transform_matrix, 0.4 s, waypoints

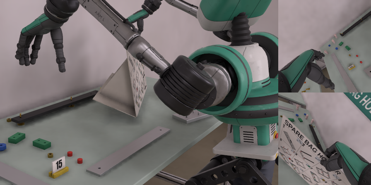R 602 -167 314, 0 0 -100, 78 63 0, 0, tips 16 39 124, 22 52 125, 5 50 123, -12 47 121, -27 49 108. L 385 525 357, 1 1 -100, -100 -1 -1, 96, tips 15 10 124, 21 -103 125, 4 -104 125, -12 -104 122, -27 -100 104. Base. Camera -309 1141 569, 53 -80 -30, -83 -56 4
right matrix: -0.632 0.775 0.002 0.602 0.775 0.632 -0.004 -0.167 -0.004 -0.001 -1.000 0.314; gripper: 0.000; thumb: 0.016 0.039 0.124; index: 0.022 0.052 0.125; middle: 0.005 0.050 0.123; ring: -0.012 0.047 0.121; little: -0.027 0.049 0.108
left matrix: 0.007 -1.000 0.006 0.385 -1.000 -0.007 0.010 0.525 -0.010 -0.006 -1.000 0.357; gripper: 0.096; thumb: 0.015 0.010 0.124; index: 0.021 -0.103 0.125; middle: 0.004 -0.104 0.125; ring: -0.012 -0.104 0.122; little: -0.027 -0.100 0.104
base: 0.000 0.000 0.000

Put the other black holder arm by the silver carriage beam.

right matrix: -0.659 0.753 0.005 0.602 0.753 0.659 -0.001 -0.166 -0.004 0.003 -1.000 0.281; thumb: 0.018 0.073 0.106; index: 0.019 0.032 0.116; middle: 0.005 0.043 0.119; ring: -0.012 0.043 0.118; little: -0.026 0.049 0.109
left index: 0.021 -0.103 0.126; middle: 0.004 -0.103 0.125; little: -0.028 -0.103 0.103
